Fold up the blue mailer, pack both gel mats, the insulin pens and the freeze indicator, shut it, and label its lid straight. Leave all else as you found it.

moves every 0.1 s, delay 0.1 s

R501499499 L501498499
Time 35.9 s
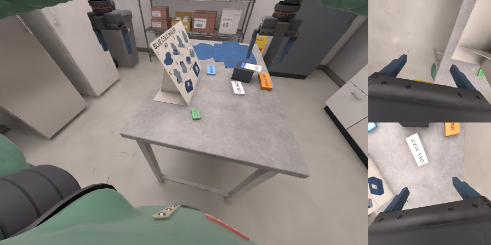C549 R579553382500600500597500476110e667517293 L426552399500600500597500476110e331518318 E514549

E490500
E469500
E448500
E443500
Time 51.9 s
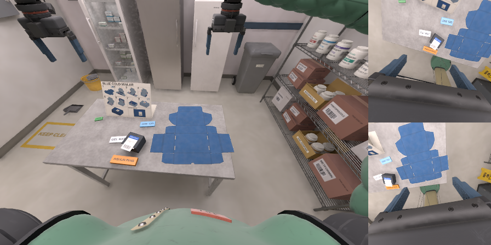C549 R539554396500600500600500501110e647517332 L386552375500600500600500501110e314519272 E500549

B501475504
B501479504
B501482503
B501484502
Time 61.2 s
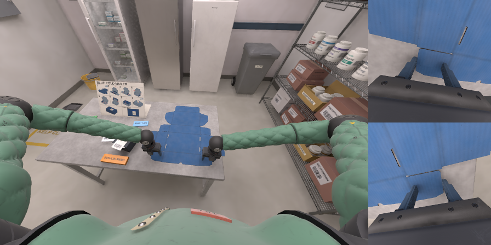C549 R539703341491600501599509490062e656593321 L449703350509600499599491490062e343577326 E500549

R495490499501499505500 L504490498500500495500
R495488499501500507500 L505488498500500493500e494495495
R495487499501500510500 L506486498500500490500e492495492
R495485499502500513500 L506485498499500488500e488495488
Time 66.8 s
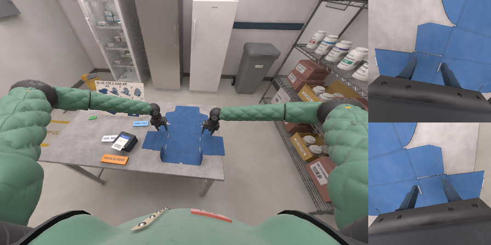C549 R543697393486599501599514491060e647583332 L456696401515599498598485491060e360570341 E500549

R510512520 L494513522
L498503505501500502500
hold
R500498497 L499497497501500500500
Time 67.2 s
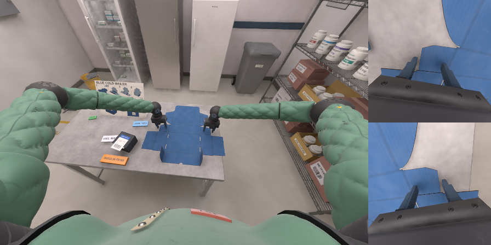C549 R547701400489599501599511491060e643585334 L453701409510599498599490490060e366574343 E500549

hold
hold
hold
hold
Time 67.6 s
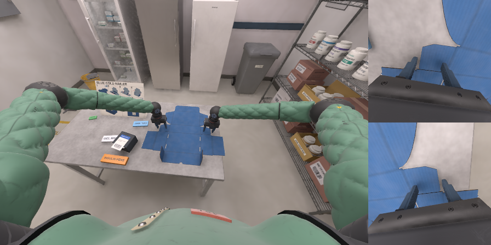C549 R547701400489599501599511491060e643585335 L453701409511599499599489490060e365574344 E500549

L500499499
hold
hold
hold
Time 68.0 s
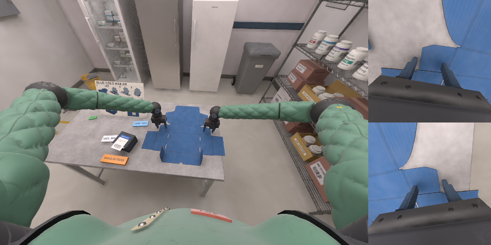C549 R547701400489599501599511491060e643585334 L453701409510599499599489490060e365574344 E500549

R500503501 L500503499
R500507502 L501507500500499500500
R496505501 L506506500
R491501501 L510502499
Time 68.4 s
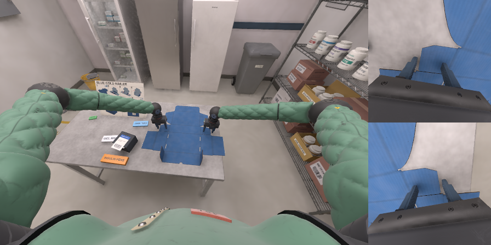C549 R547703401489599501599511491061e643586335 L453703410510599499599490491061e366575344 E500549

R491500501 L509500499e511504506
R494498501 L505499499
R496496500e494499505 L505496499
R495493500e496499503 L505493499500501497500
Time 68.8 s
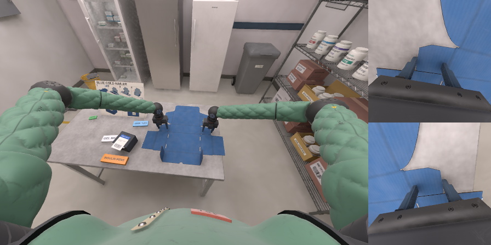C549 R545703402491600501599509491062e641586336 L455703410509600499599491492061e368574346 E500549

R495489499501499504500e500502499 L505489498500501495500
R494487498501500507500e504502496 L505487497500500493500
R494485498501500510500 L505485497500500490500
R494484498502499513500 L506485498499500487500
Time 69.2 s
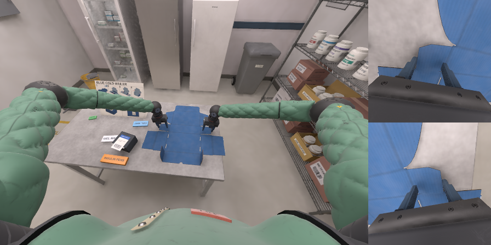C549 R545699401485599501598515491062e643584334 L455699409515599499599485491062e366573344 E500549

R492481499502500515500 L508482498498500485500
R489478499501500516500 L510478498499500483500
R486478500501500514500 L513478497499500486500
R488484500501500509500 L512484497499500491500
